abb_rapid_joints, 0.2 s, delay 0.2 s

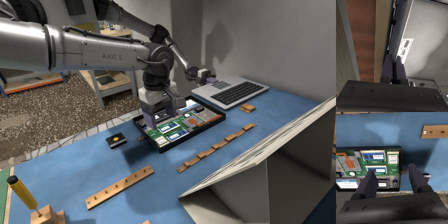R joints 90 50 -108 105 85 -72 87, 506 -264 110, 1 1 -100, -53 -85 -1, 67. L joints 53 42 -94 69 -121 -36 100, 639 231 12, 75 -66 0, 0 0 100, 5. Torso joints 300. Base. Camera 659 -672 406, -26 80 -54, 96 26 -7
T_ROB_R: MoveAbsJ [90.1,50.1,-108.2,104.7,85.3,-71.8,87.1], vmax, fine, tool0;
T_ROB_R: g_MoveTo 66.8;
T_ROB_L: MoveAbsJ [52.9,42.1,-93.7,68.7,-121.1,-36.5,100.4], vmax, fine, tool0;
T_ROB_L: g_MoveTo 4.6;
Set_torso [300.4];
Set_base [0.0,0.0,0.0];

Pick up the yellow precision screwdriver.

T_ROB_R: MoveAbsJ [94.6,67.0,-108.5,114.0,85.8,-75.7,72.6], vmax, fine, tool0;
T_ROB_L: MoveAbsJ [52.9,42.0,-93.7,68.5,-121.1,-36.7,100.4], vmax, fine, tool0;
T_ROB_L: g_MoveTo 0.0;
Set_base [-0.1,0.1,0.0];
